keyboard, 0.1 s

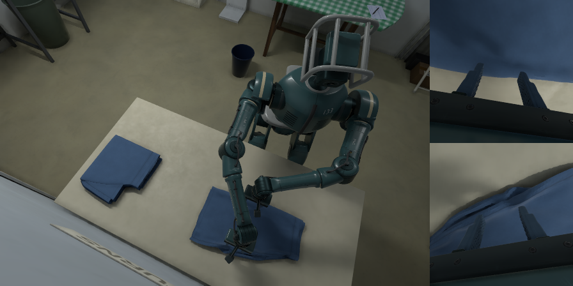R 132 1060 80, -7 99 -12, -92 -1 40, 58. L 219 1063 264, -1 100 -4, -92 1 40, 59. Base. Camera 1915, 4 88 47, 100 -4 0

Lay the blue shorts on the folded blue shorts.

R> f3 L> f3
